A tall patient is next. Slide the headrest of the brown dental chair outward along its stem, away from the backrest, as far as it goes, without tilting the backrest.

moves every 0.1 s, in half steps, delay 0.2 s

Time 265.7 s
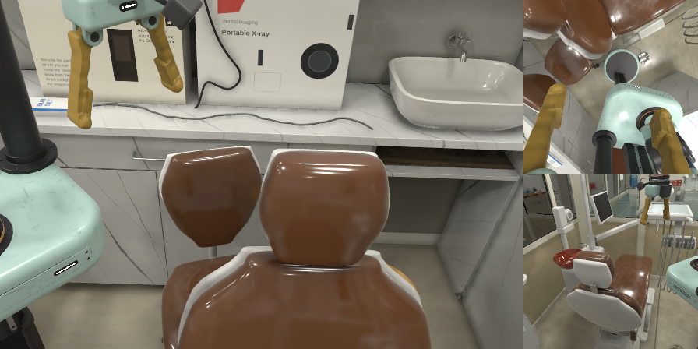C539 R463572364500600500429500429100e421541358

hold
R501508503503496497500
R505518509508490492500
R511530515512484486500
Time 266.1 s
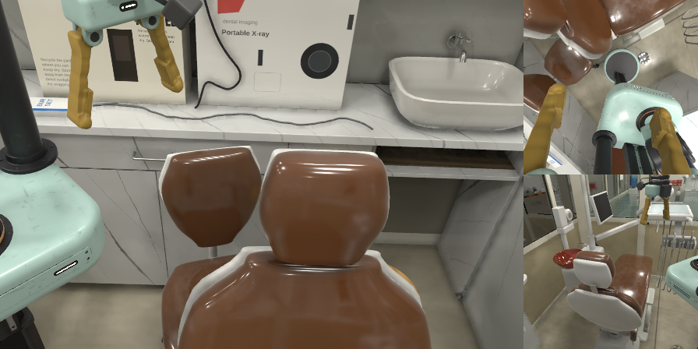C539 R463572364500600500430500429100e420541358

R515538521517482479500
R515544526521482476500
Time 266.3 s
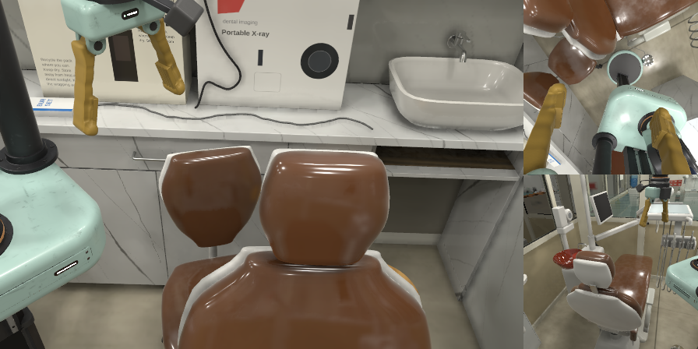C539 R464576366505600505434507425100e416540357

R517546527520484472500
R520548525517486468500
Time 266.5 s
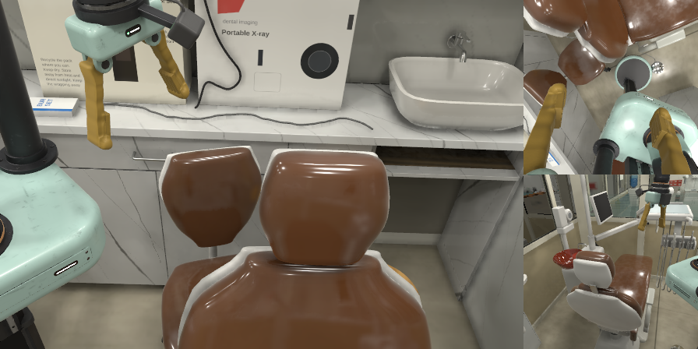C539 R466580368513598513441518422100e410539356

R520550525516490467500
R522550526514490467500
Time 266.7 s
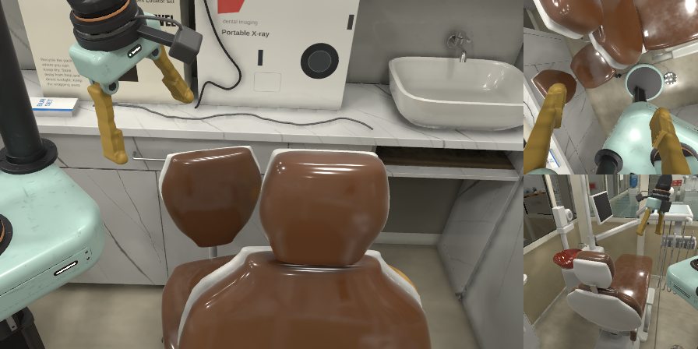C539 R468586371523595520448530420100e404539356

R523552527510492465500
R524552525506492466500
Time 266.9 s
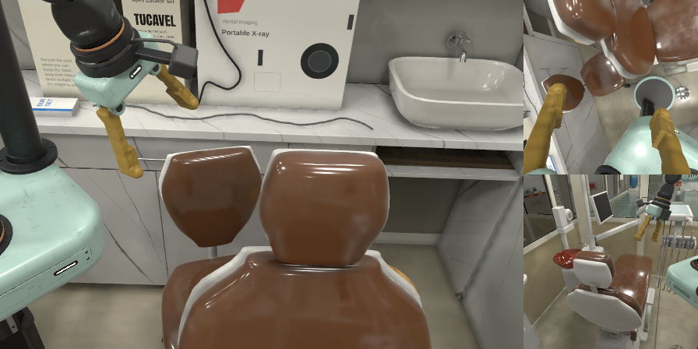C539 R470591374533591526454540420100e400539355

R524554525501492466500
R526554526496492468500
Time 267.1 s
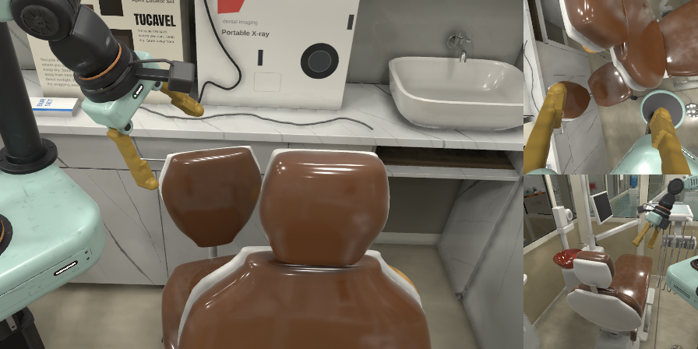C539 R473597377543585529462547420100e397539355

R527554524491490470500
R527552520484490472500
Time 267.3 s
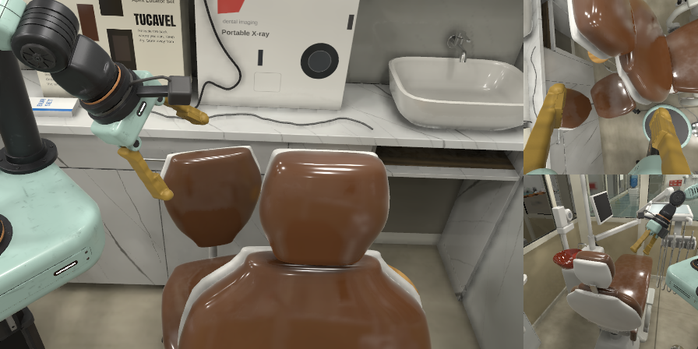C539 R476603379552580529470550419100e397539354

R527552518478490474500
R526548521476488475500
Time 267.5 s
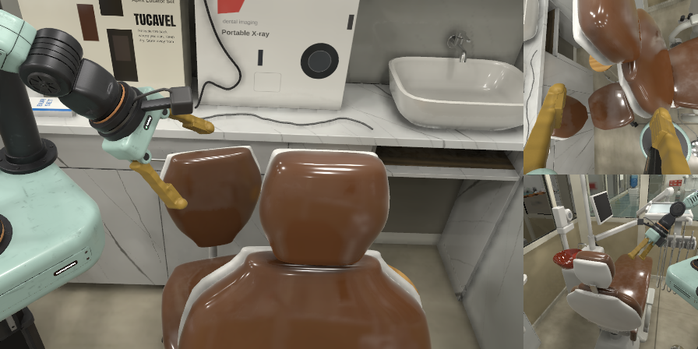C539 R479609382559576527478547415100e401539354

R525544517472488478500
R525540513469490481500
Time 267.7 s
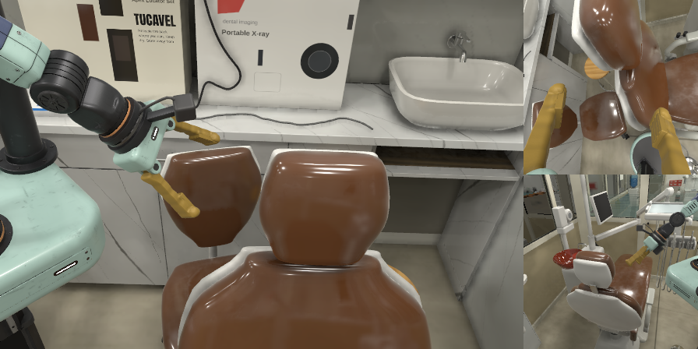C539 R481613383563574524483543411100e403539355

R526536511467492480500
R526532511469492481500
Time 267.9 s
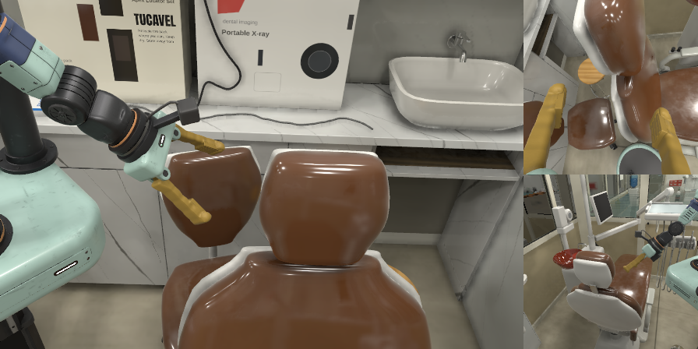C539 R484619385569570517491532406100e413539359

R524530510469492481500
R525526508467492480500
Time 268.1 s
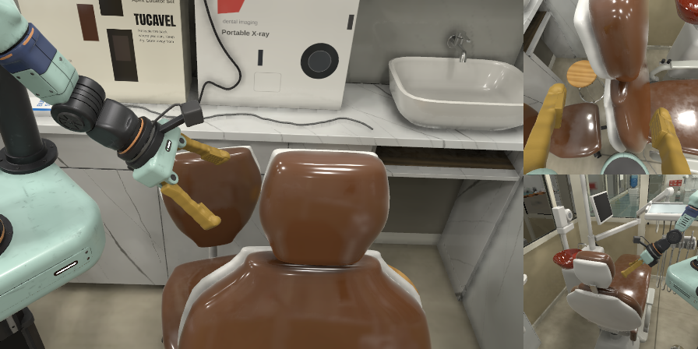C539 R486621385573568512495524403100e416540362

R526524506467494480500
R524522504471496481500
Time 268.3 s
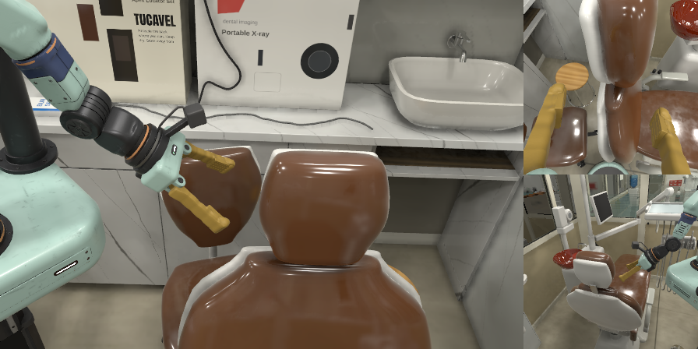C539 R489624386577564507499512401100e421542366

R522518500472498484500
R518514499477498486500
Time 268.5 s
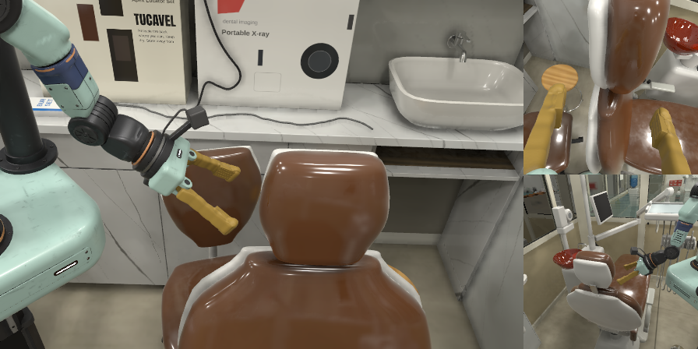C539 R492627387581559501501500400100e426545371

R515508500483498489500
R509504499490500492500
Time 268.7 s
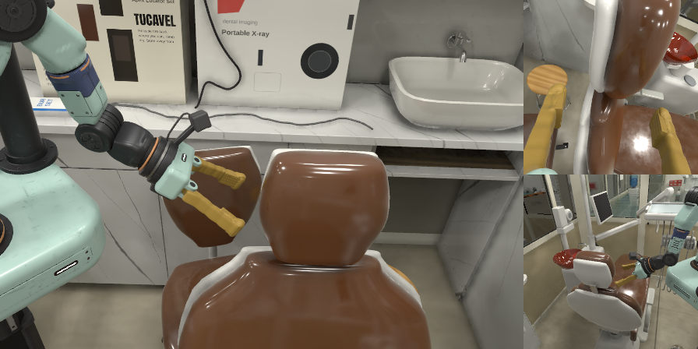C539 R494629387585553495501489401100e431550378

R503502499495500496500
hold
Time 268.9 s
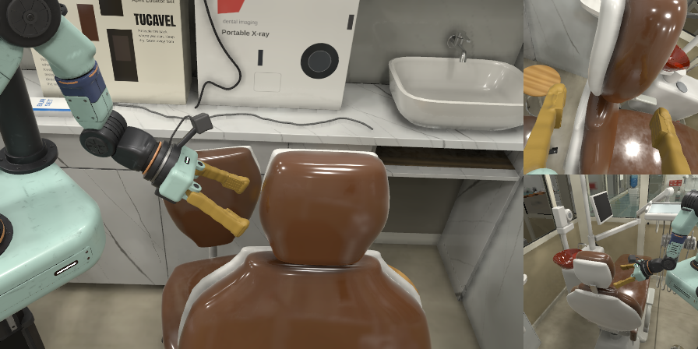C539 R496630387586550493501484401100e432552380

hold
R524514495
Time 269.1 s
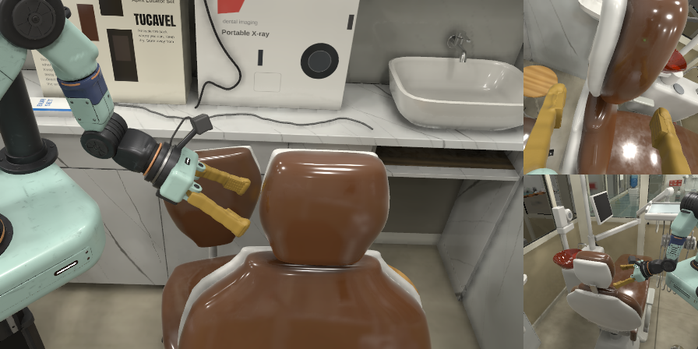C539 R496630387587549493501484401100e432552380

R548528489
R557534489
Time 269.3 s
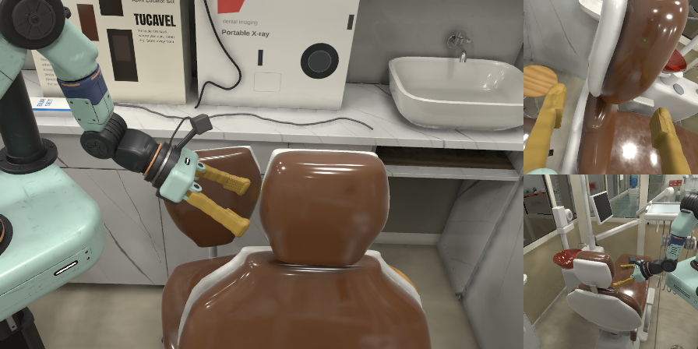C539 R497631386587549493501484401100e434553380

R553532492
R544526494
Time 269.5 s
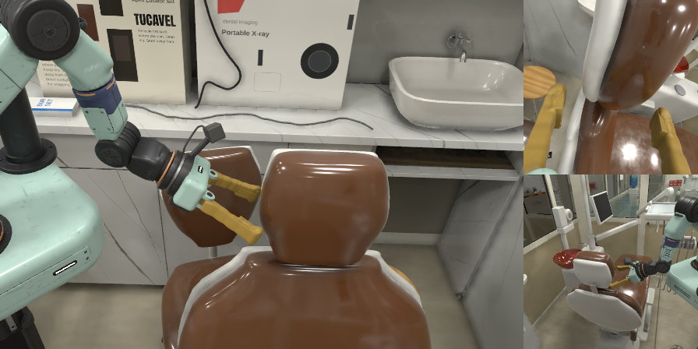C539 R504634385587549493501484401100e439557380

R532518496
R519510497
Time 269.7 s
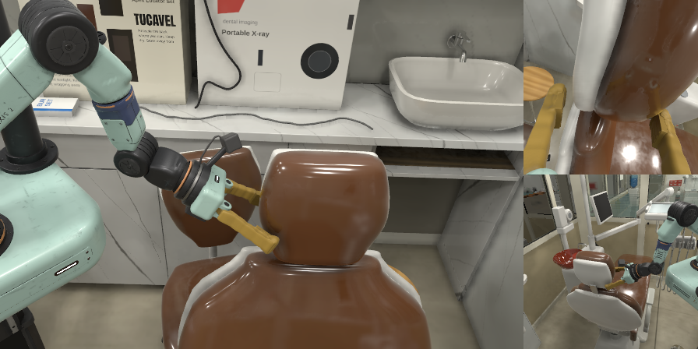C539 R508637385587549493501484401100e441559379

R512506498
hold
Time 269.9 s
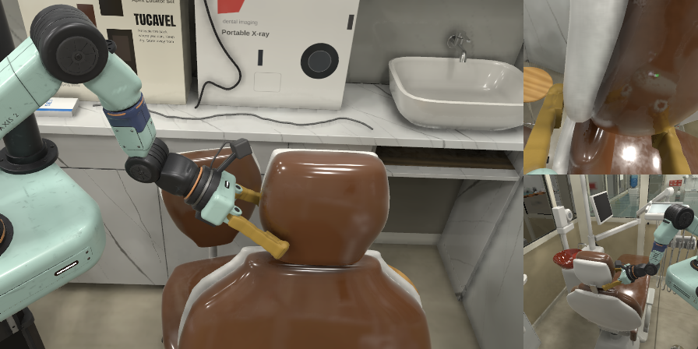C539 R511639384587549493501484401100e443562379

hold
hold
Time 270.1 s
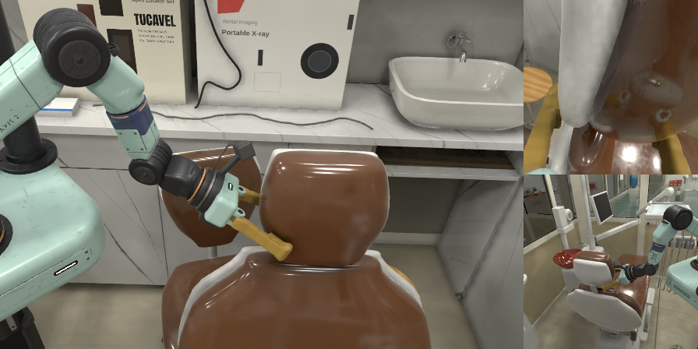C539 R512639384587549493501484401100e444563379

R500500500500500500460
R498500499500500500460
R498500499500500500460
hold
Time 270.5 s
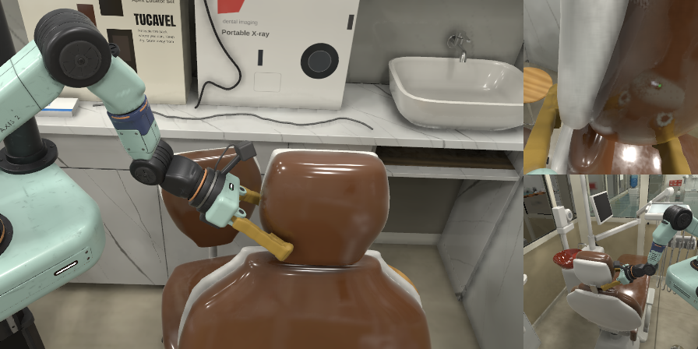C539 R512639384587549493501484401100e444563379

hold
R500500500500500500460
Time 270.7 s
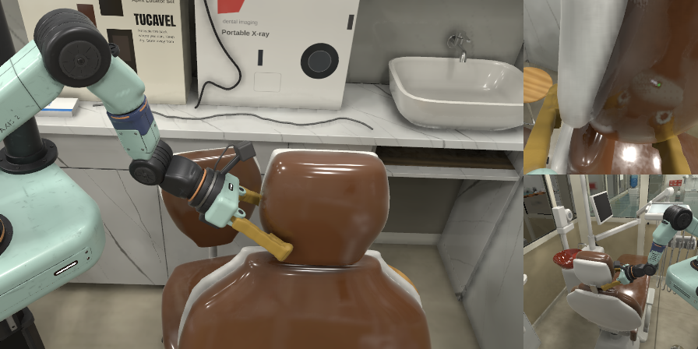C539 R512639384587549493501484401098e444563379

R501500498500500500490
R501500498500500500490
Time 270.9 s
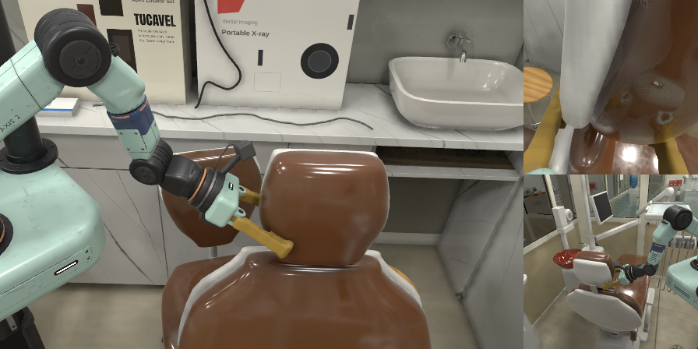C539 R512639384587549493501484401087e444563379

R501500498500500500490
hold
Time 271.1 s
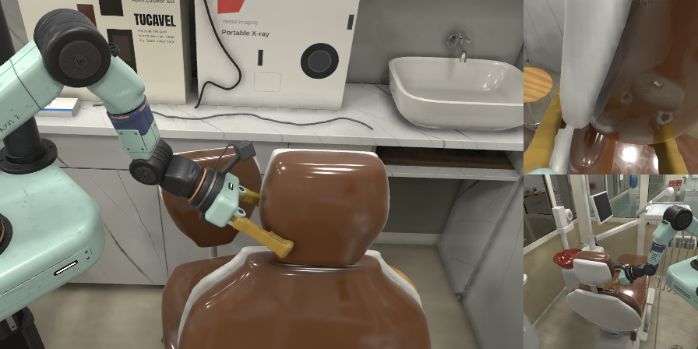C539 R512639384587549493501484401086e444563379

hold
hold
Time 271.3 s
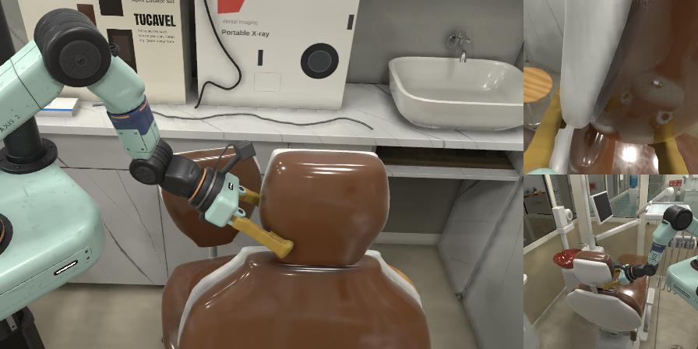C539 R512639384587549493501484401086e444563379

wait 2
R500492504
R501484509
R501472513
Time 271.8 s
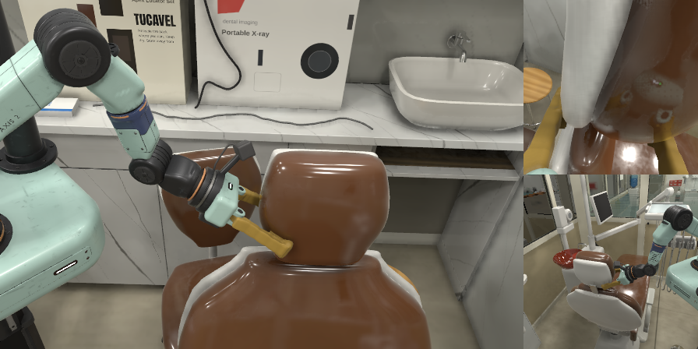C539 R512639384587549493501484401086e444563379

R501460518
R502450520
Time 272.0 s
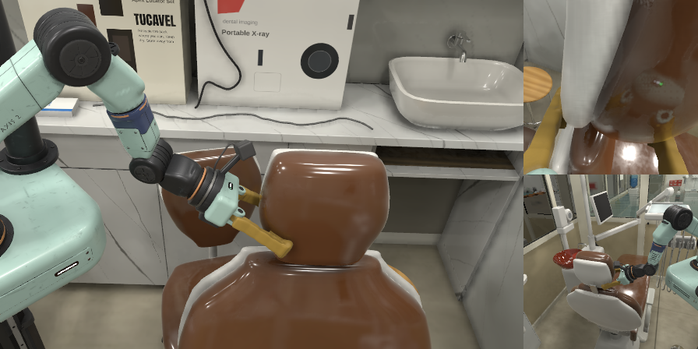C539 R511639384586550492501483401086e444562379

R502448520
R502448522
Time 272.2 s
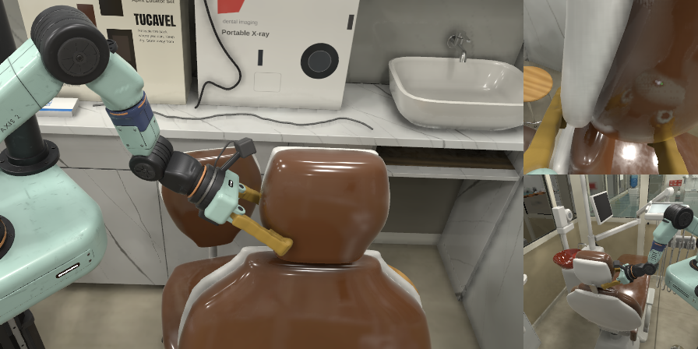C539 R511637385586550492501483401086e442560379

R502446522
R502446522
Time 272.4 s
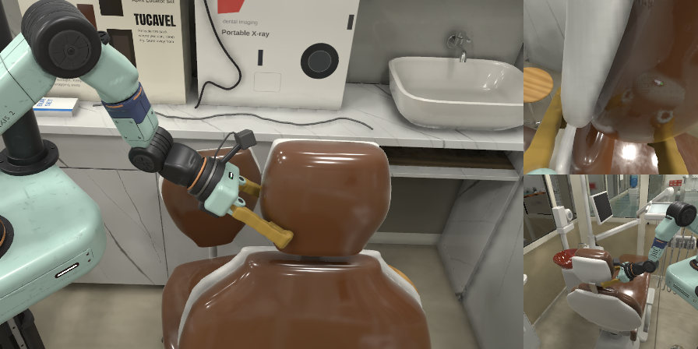C539 R511634386586550492501483401086e440558378

R502444522
R503444523
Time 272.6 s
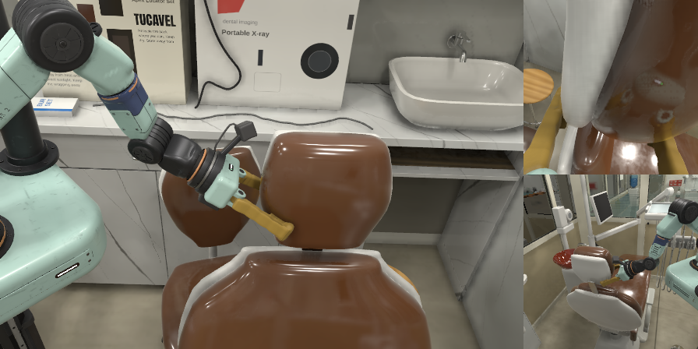C539 R511631387586551492501483401086e439557378

R503444523
R503444523
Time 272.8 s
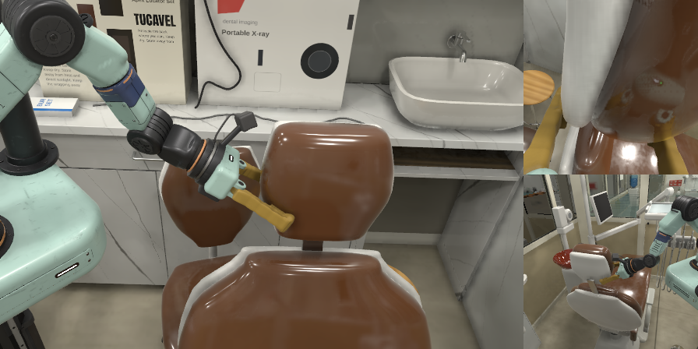C539 R511628388586550492501483401086e437555378

R503444523
R503444523
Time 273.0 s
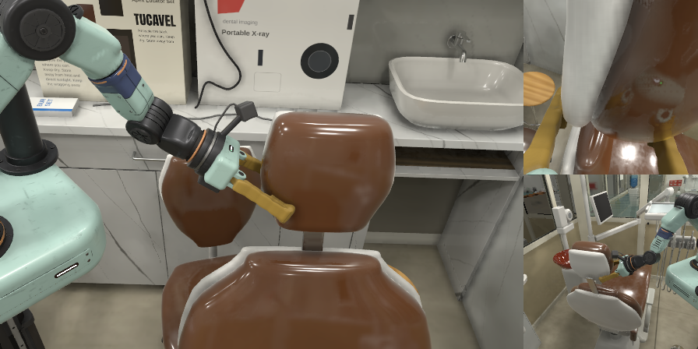C539 R511624389586550492501483401086e436553377

R502448522
R502456520
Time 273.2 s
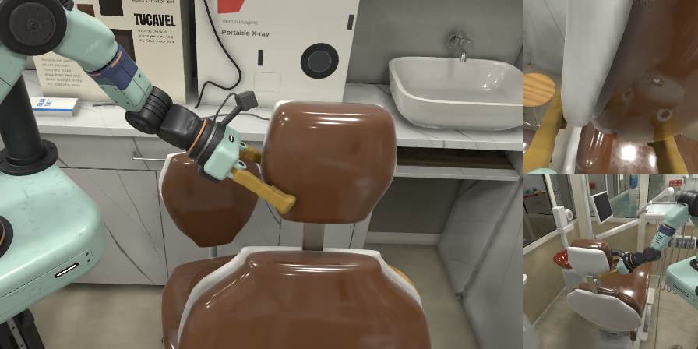C539 R511620390586550492501483401086e434551376

R503464519
R504468517
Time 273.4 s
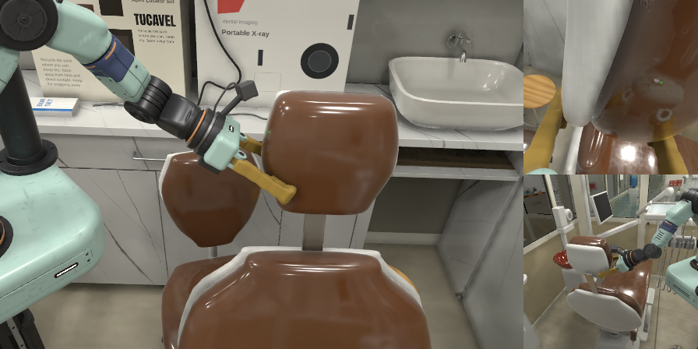C539 R511617391586550492501483401085e432550376

R502470516
R504466517
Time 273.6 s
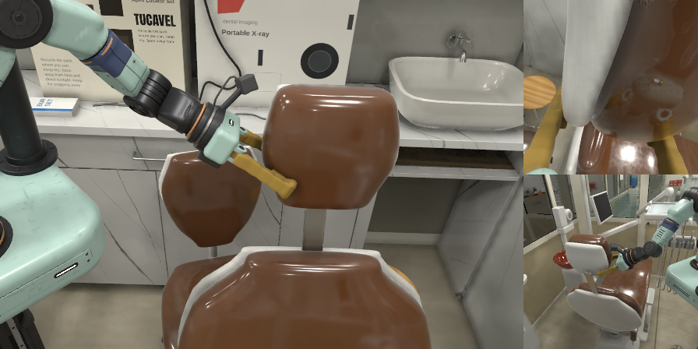C539 R511615391586550492501483401085e431549375

R503460519
R494498508500500500500
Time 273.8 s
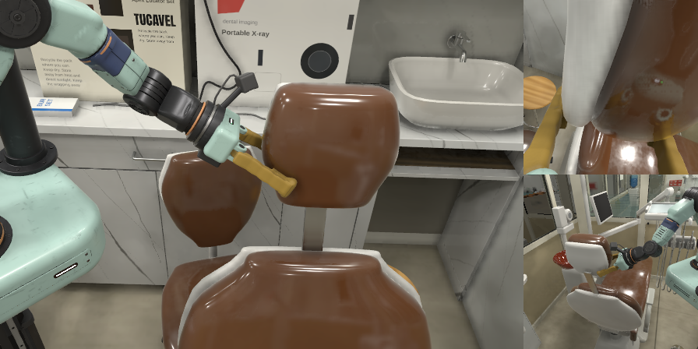C539 R511615391586550492501484401085e431549375

hold
hold
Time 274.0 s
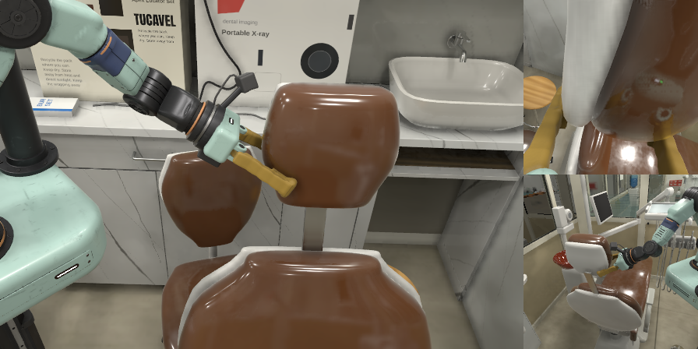C539 R511615391586550492501484401085e431549375

hold
hold
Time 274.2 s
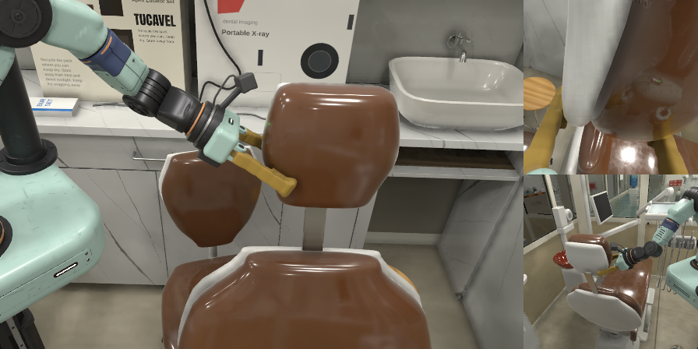C539 R511615391586550492501484401085e431549375

hold
R494498508498500499515
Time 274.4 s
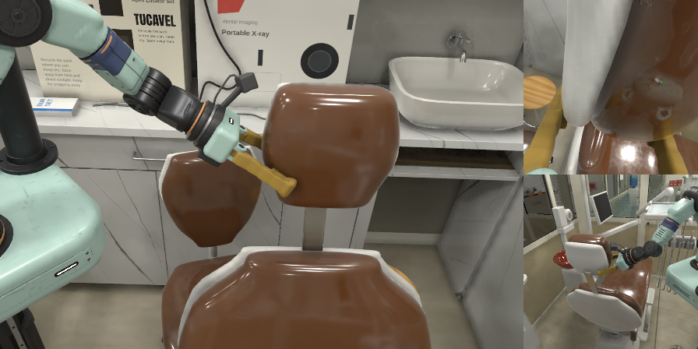C539 R511615391586550492500484401085e431549375

hold
hold
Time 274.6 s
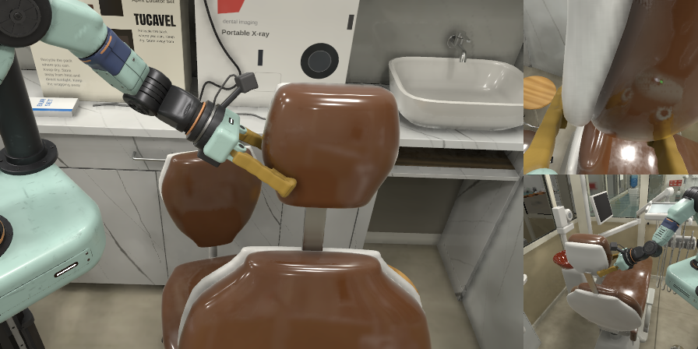C539 R511615391586550492500484401085e431549375

hold
hold
hold
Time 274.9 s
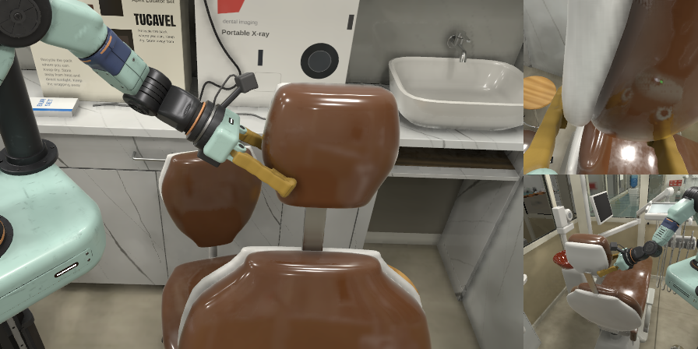C539 R511615392586550492501484401091e431549375

R500500500500500500500
hold
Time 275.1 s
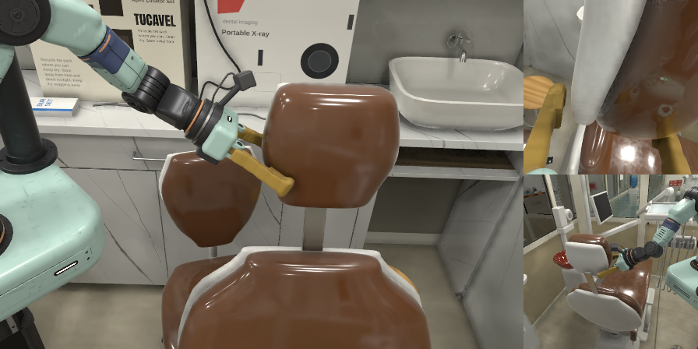C539 R510615393586550492501483401100e431549375

R490494498
R469482502
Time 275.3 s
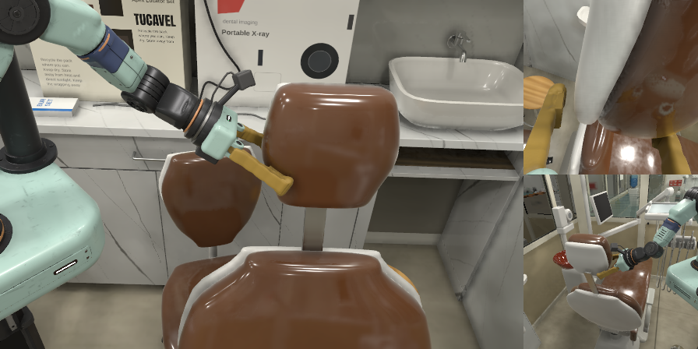C539 R510615392586550492501483401100e431549375

R446468506
R426456506
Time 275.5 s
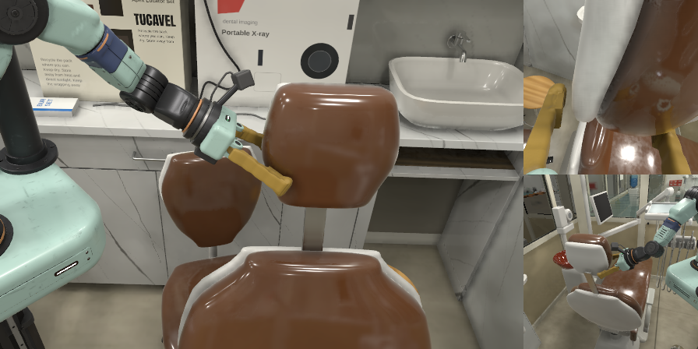C539 R509614392586550492501483401100e430549375

R420452506
R422454505
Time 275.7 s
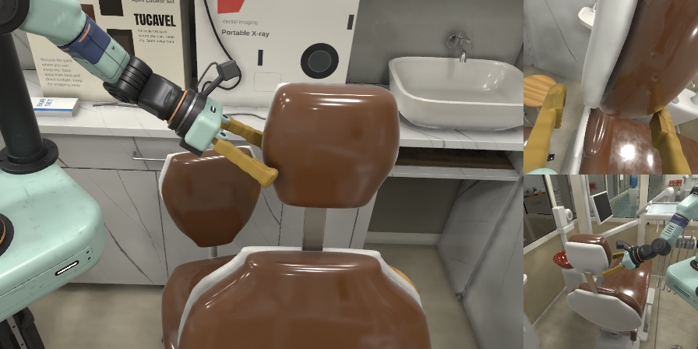C539 R500609393586550492501483401100e423544372

R438464505
R457476504
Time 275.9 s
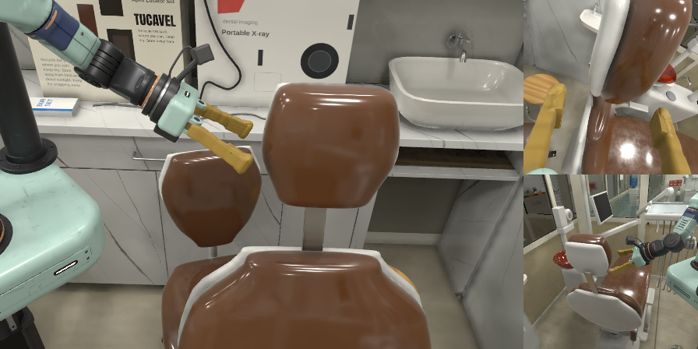C539 R494605394586550492501483401100e419543371

R478488502
hold
